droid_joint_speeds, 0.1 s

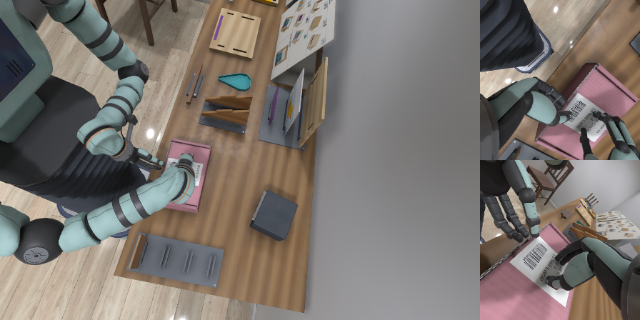R joints 53 11 -46 69 97 -85 -30, 445 72 76, 0 1 -100, -20 98 1, 33, tips 12 17 104, 18 62 105, 3 63 105. L joints 27 15 -58 116 56 -143 -53, 366 58 87, 89 15 -42, 43 -2 90, 14, tips 13 -26 104, 17 -53 105, 3 -53 106. Torso joints 312. Base. Camera 604 -160 840, -2 41 -91, 93 35 14

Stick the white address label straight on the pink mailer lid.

[0.00, 0.00, 0.00, 0.01, 0.00, 0.00, 0.00, 0.57, 0.000, 0.000, 0.000, 0.000, 0.000, 0.000, 0.000, 0.000, 0.000, 0.00, 0.00, 0.00, 0.00, 0.00, -0.01, 0.00, 0.82, 0.000, 0.000, 0.000, 0.000, 0.000, 0.000, 0.000, 0.000, 0.000, 0.000, 0.000, 0.000, 0.00]
